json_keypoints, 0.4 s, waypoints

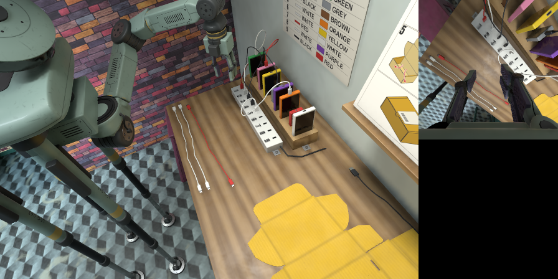R 666 83 228, 2 0 -100, 73 -69 1, 50. Base. Camera 497 -696 798, 3 66 -75, 94 -28 -20
{"arm": {"points": [664.0, 82.9, 347.8, 640.6, 107.2, 227.4, 691.1, 59.4, 228.1]}, "base": [0.0, 0.0, 0.000]}

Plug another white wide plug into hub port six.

{"arm": {"points": [563.6, 160.2, 329.2, 530.9, 172.1, 209.2, 596.6, 149.3, 209.1]}}
